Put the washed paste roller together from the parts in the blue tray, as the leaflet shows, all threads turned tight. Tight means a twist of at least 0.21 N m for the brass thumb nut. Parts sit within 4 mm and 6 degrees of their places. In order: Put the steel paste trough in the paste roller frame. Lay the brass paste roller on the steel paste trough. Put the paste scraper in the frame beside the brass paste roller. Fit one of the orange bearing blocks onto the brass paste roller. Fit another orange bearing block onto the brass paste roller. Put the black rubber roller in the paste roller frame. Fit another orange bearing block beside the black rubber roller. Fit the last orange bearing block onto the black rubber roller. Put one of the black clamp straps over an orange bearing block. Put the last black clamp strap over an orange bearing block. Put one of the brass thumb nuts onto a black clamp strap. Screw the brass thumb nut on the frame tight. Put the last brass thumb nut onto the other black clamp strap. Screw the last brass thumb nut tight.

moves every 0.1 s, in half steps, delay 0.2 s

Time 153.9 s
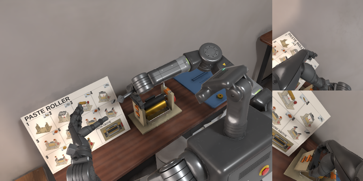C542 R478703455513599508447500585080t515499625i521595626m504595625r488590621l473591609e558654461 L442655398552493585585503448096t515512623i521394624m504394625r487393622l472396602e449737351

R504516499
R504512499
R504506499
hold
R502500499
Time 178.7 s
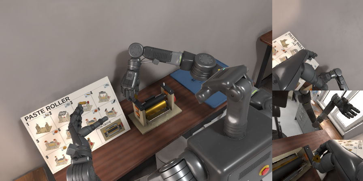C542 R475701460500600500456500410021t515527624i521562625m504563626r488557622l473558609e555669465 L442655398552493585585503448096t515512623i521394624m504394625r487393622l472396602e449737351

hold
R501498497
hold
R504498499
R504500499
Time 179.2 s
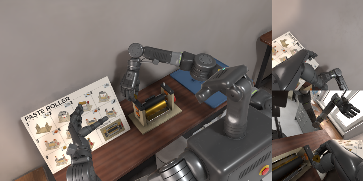C542 R475702460500600500456500410021t515527624i521562625m504563626r488557622l473558609e555669464 L442655398552493585585503448096t515512623i521394624m504394625r487393622l472396602e449737351

hold
R504500499
hold
hold
hold
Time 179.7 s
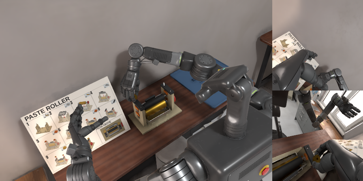C542 R475702460500600500456500410021t515527624i521562625m504563626r488557622l473558609e555669465 L442655398552493585585503448096t515512623i521394624m504394625r487393622l472396602e449737351

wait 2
R506498498
hold
R506496500
hold
R504496499
hold
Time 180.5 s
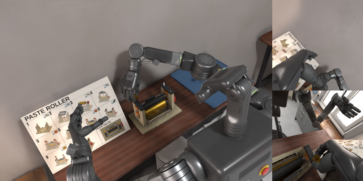C542 R475702460500600500456500410021t515527624i521562625m504563626r488557622l473558609e555669465 L442655398552493585585503448096t515512623i521394624m504394625r487393622l472396602e449737351

R504498499
R504502499
R504504499
R504506499
hold
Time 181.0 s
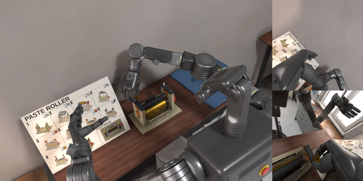C542 R475702460500600500456500410021t515527624i521562625m504563626r488557622l473558609e556669465 L442655398552493585585503448096t515512623i521394624m504394625r487393622l472396602e449737351

hold
hold
R504498499500514500500
R502498499500532500500
R502498499500564500500e562486544
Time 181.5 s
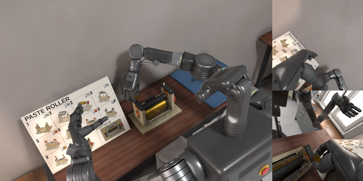C542 R475703460500600500456500410021t515527624i521562625m504563626r488557622l473558609e557670466 L442655398552493585585503448096t515512623i521394624m504394625r487393622l472396602e449737351

R502498499500590500500
R502498499500606500500e585444536
R502498499501610502500
R502498499501608502500e548402487
R503498501499604503500e525390462
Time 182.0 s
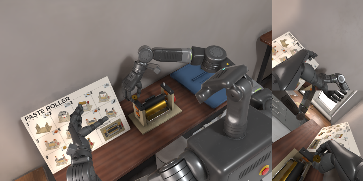C542 R475703460501600500411501454021t514527624i521562625m504563626r488557622l473558609e573661475 L442655398552493585585503448096t515512623i521394624m504394625r487393622l472396602e449737351

R503498501501600502500
R504498501500600500500
R504498501502600499500t502510498i500495499m500491497
R504500501502608499500e447450423
R504500501502614499500e435496449
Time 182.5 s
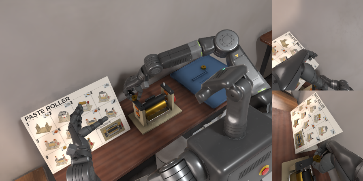C542 R474703460500600499407500536021t514528624i521563626m504565626r488557622l473558609e574637461 L442655398552493585585503448096t515512623i521394624m504394625r487393622l472396602e449737351

R503500501502616499500e423540474
R504500501500600500500t500505499i500496499m500494498e426556488
R506498500501562497500t500501500i500499500m500499500e449546495
R506498498499510498500t499500500i500501500m500501500r500501500l500501500e488538519
R505500496499448498500t500499500i500502500m500502500r500502500l500502500e527556565
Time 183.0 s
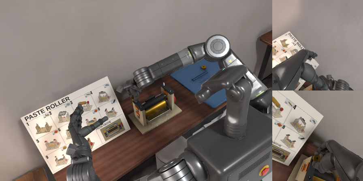C542 R474703461499600500466500594021t516527624i522563626m504564626r488557622l473558609e560642455 L442655398552493585585503448096t515512623i521394624m504394625r487393622l472396602e449737352

R506498498499404498500t500498500i500502500m500502500r500503500l500503500e556574593
R506498498500382500500t500497500i500502500m500502500r500503500l500503500
R506498498501382502500t500494500i499506499m500506499r500509500l500508500
R503496497501388502500t499497500m500505499r500512500l500509500e547554549
R503496497501392502500i499503499m500503499r500509500l500509500
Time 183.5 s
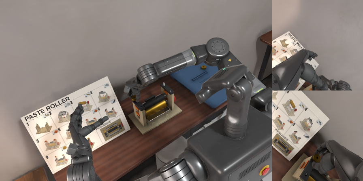C542 R475703461501600499421501561029t516525624i522568626m504568627r488560622l473562609e571656472 L442655398552494585585503448096t515512623i521394624m504394625r487393622l472396602e449737352

R504496499500396500500r500505500l499507500
R504498501498396501500i500499500m500499500
R503498503498394501500
R503498501498392501500
R504498499501394502500
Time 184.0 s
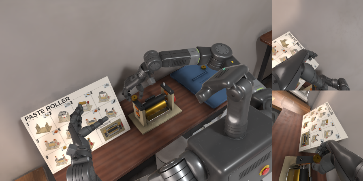C542 R475703460501600500403501477035t515522624i521572625m504572625r488571622l472574610e572671477 L442655398552493585585503448096t515512623i521394624m504394625r487393622l472396602e450737351

R505498496501400502500e423496451
R506500498500408500500t500503500i500498500m500497500r500497500l500499500e420470435
R504496501501438502500t500506500i500495500m500494500r500494500l500496500
Ri500495500r500494500l500495500e472480474
Rt500501500i500495500m500494500r500494499l500495500
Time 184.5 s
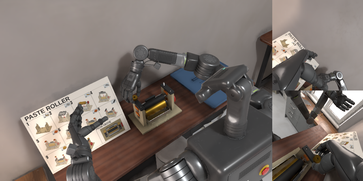C542 R475703460501600499451500413031t515524625i521570625m504570626r488570622l472574610e556672466 L442655398552493585585503448096t515512623i521394624m504394625r487393622l472396602e449737351

R504496501502502499500i500495500m500494500r500494499l500495500
Ri500495500m500494500r500494500l500494500
R502498499502506499500i500495500m501499499l500494500
R502500499500534500500i500494500r500495500l500494500
R503500501500568500500t500506499i500499500m500496499l500494500
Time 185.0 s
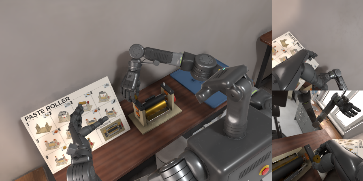C542 R475703460500600500455500411024t515524625i521563626m503563627r488560622l472565610e556670466 L442655398552493585585503448096t515512623i521394624m504394625r487393622l472396602e449737351

R504498501500592500500t501511498i500498499m500495499e586474552
R503498501501604502500t502514497i499496498m500493499
R503498501501606502500t501512497i499494497m500492497
R502498499499604503500i499493497e548422498
R503498501499602503500i500493498m501492497
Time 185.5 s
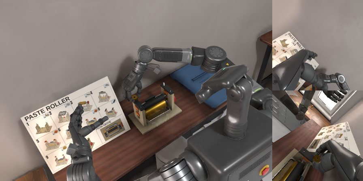C542 R475703460501600501411501454021t516527624i521562626m504564627r488556621l472558610e573663475 L442655398552493585585503448096t515512623i521394624m504394625r487393622l472396602e450737352

R503498501501600502500
R503498501500600500500e486402437
R504498501500606500500
R504498501500612500500e444442425
R504498501502620499500e430492446
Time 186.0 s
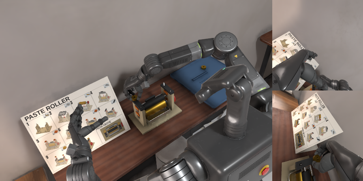C542 R474703460500600499406500535021t516528624i521562626m504564626r488556621l472558610e574641465 L442655398552493585585503448096t515512623i521394624m504394625r487393622l472396602e449737352

R505498502502622499500e416538466
R506498500502598499500t500505499i499496499m500495498e428554481
R506498500500556500500t499500500i499500500m500501500
R508500497499496498500t499499500i500501500r500501500l500501500e494542525
R507500495499438498500t499499500i500502500m500502500r500502500l500502500e531570570
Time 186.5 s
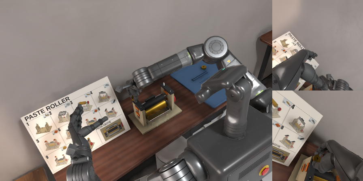C542 R474703461499600500468500595021t516528624i521563626m504565626r488556621l472558610e560645457 L442655398552493585585503448096t515512623i521394624m504394625r487393622l472396602e449737352

R508500497500398500500t500498500i500502500m500502500r500503500l500503500e562580591
R506498498500380500500t500497500m500502500r500504500l500504500e568568578
R503496497501380502500t500494500i500505499m500506499r500509500l500510500
R502496495501384502500t500497500i500505499m500504499r500509500l501510500
R503498497501388502500i500504499r500510500l501509500e528554530
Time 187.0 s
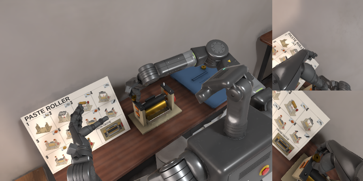C542 R475703461501600500419501558029t516525624i521569626m504568627r488560621l472562610e571660473 L442655398552494585585503448096t515512623i521394624m504394625r487393622l472396602e450737352

R504498501500390500500i500501500l500506500
R503496501498394501500i500499500
R504498501498394501500
R504498501499392503500e443538476
R504498499499396503500
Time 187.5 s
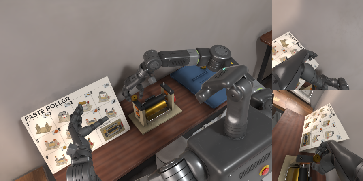C542 R475703460501600500402501480035t515522624i521572625m504572626r488571621l473574610e573671477 L442655398552493585585503448096t515512623i521394624m504394625r487393622l472396602e449737351

R504498499498402501500m500499500e419486444
R504498499500416500500t500504500i500496500m500495500r500496500l500498500e424468436
R504496501503448501500t500505500i500495500m500494500r500495500l500497500
Ri500495500m500494500l500497500
R504498501t499500500i500495500m500494500r500495500l500496500e495490493
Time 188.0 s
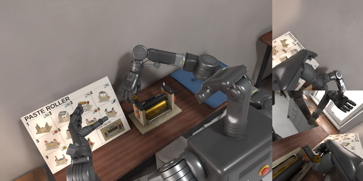C542 R475704460501600499448500415033t516523624i521571625m504570626r488571621l473574610e558673468 L442655398552493585585503448096t515512623i521394624m504394625r487393622l472396602e449737352

R502498499500502500500i500495500m500494500r500495500l500495500e501490496
R502498499500504500500i500495500m500499499r500495500l500495500e502490499
R504498499500514500500i500495500r500495500l500494499
R503498501500544500500i500497500r500495500l500494499
R503498501500574500500t500506499m500496499r500496500l500493500
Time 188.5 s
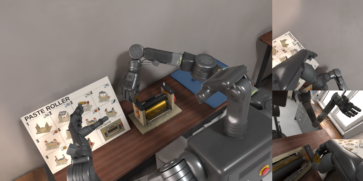C542 R475703460500600500454500411024t515524625i521562626m504564626r488562621l473566610e557670466 L442655398552493585585503448096t515512623i521394624m504394625r487393622l472396602e449737352

R503498501501596502500t501509498i499498498r500497500
R503498501501604502500t501509498i499496498m500495499
R503498501501606502500t501508498i499495498m500494498
R503498501501604502500t501508498i499493498e542416492
R503498501501602502500t501509498m501493498
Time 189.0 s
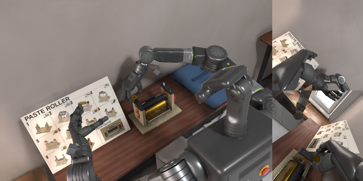C542 R475703460501600500409501458022t515527624i521562625m504565626r488556622l473558609e574663476 L442655398552493585585503448096t515512623i521394624m504394625r487393622l472396602e449737352

R503498501501602502500
R503498501500602500500t500509498e478410438
R504498501500608500500
R505498502500614500500e442448427
R505498502502620499500e426498446
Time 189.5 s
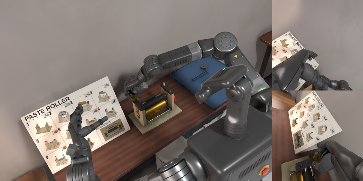C542 R474703460500600499408501540021t515527624i521563625m504565626r488556622l473558609e573642465 L442655398552493585585503448096t515512623i521394624m504394625r487393622l472396602e449737352

R505498502502620499500e416542466
R506498500502586499500e434548481
R508498499502542499500
hold
hold
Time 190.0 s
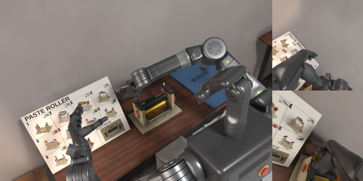C542 R474703461499600500469500595021t516527624i521563625m504565626r488556622l473558609e559646457 L442655398552493585585503448096t515512623i521394624m504394625r487393622l472396602e449737352

Rt498508498i500492498m500493497
R506498498499502498500t498505499i500495499m500495499
Rt500501500i500499500m500499500e494512502
R507498495500486500500t500499500i499501500m500501500r500501500l500501500e506526523
R507500495498442501500t500499500i499502500m500502500r500502500l500502500e534560566
